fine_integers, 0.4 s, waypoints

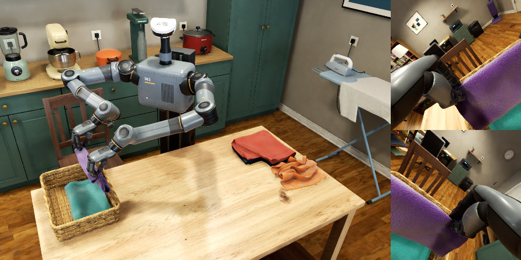R 537 -216 1017, 20 -16 -97, 76 -59 26, 4, tips 10 30 123, 24 49 125, 6 53 127, -13 50 122. L 664 -45 1015, 21 -16 -96, -76 59 -27, 6, tips 21 -28 124, 24 -51 125, 6 -49 126, -13 -48 121. Base. Camera 1531 722 1915, -80 -29 -53, -36 93 3
53727,-21643,101700,26046,12728,1631,412,1015,3034,12329,2367,4937,12459,560,5257,12724,-1280,4987,12190,66400,-4529,101501,-13125,26936,-3588,555,2116,-2783,12405,2377,-5060,12498,560,-4917,12566,-1262,-4760,12067,0,0,0

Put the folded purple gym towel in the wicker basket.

53760,-21643,94005,26041,12715,1644,0,2045,6719,10816,2183,2829,11416,560,3799,11847,-1219,4716,12066,66398,-4515,93694,-13097,26952,-3597,0,2066,-6397,10888,2172,-2803,11379,560,-3703,11869,-1262,-4779,12100,0,0,3
